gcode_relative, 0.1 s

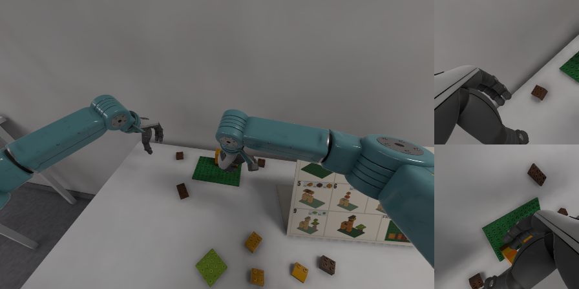R 542 -70 134, 39 -64 -66, 11 75 -65, 61, tips 15 8 124, 21 85 126, 4 85 125. L 615 248 150, 0 1 -100, -99 16 0, 56, tips 15 -11 124, 21 -82 126, 4 -82 126. Base. Head 2 42. Camera 151 3 573, 74 3 -67, 4 -100 0

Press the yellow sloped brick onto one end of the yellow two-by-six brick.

T1 G91 G1 X-3.7 Y-2.1 Z-0.7 A-1.4 B0.8 C2.6 S61.8
T2 G91 G1 X0.0 Y0.0 Z0.0 A0.0 B0.0 C0.0 S57.0
